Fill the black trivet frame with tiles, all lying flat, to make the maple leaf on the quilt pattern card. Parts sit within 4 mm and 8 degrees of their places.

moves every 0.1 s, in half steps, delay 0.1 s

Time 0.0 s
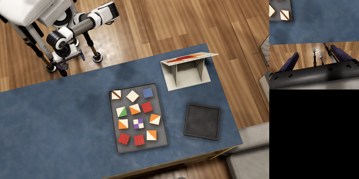C570 R399807399501600499408501460110e447792462

hold
R500498500
R500492500e500492500
R500482500e500482500
R500474500e500472500
R500466500e500466500
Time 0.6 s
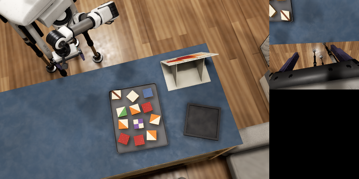C570 R399804399501600499408501460110e447789462

R500458500e500460500
R500450500e498454500
R500446500e496450500
R500448500e498452500
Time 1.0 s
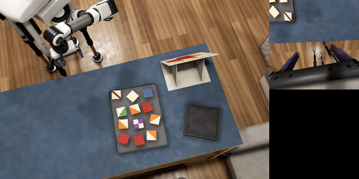C570 R399797399501600499408501460110e446782462

R500454500e500454500
R500458500e502456500
R500454500e500454500
R500454500e500454500
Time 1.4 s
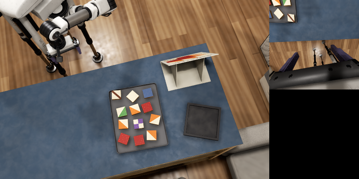C570 R400787399501600499408501460110e446773462

R500454500e500454500
R500456500e500454500
R500456500e500456500
R500458500e500456500
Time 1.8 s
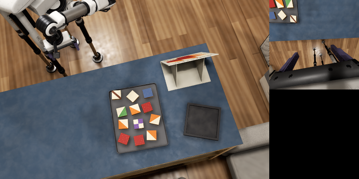C570 R400777399501600499408501460110e446763462

R500456500e500456500
R500456500e500456500
R500456500e500456500
R500454500e500456500
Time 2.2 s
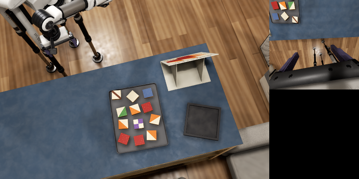C570 R400769399501600499408501460110e446755462

R500456500e500456500
R500458500e500456500
R500458500e500456500
R500454500e500456500
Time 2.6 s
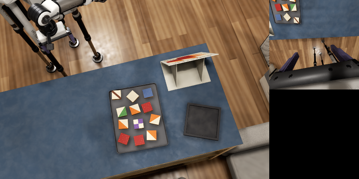C570 R399760399501600499408501460110e446746462

R500456500e500456500
R500458500e500456500
R500458500e500458500
R500458500e500458500
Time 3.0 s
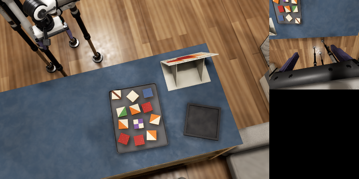C570 R400750399501600499408501460110e446735462

R500458500e500458500
R500458500e500458500
R500458500e500458500
R500456500e500456500
